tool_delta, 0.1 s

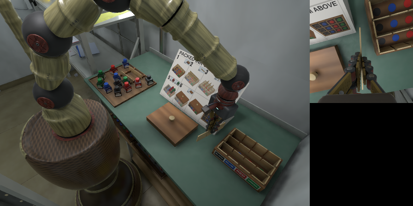R 242 588 409, -1 100 0, 47 1 -88, 2. Base. Camera 715, -1 72 70, 100 2 0

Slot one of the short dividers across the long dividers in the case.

R537546503499501489498
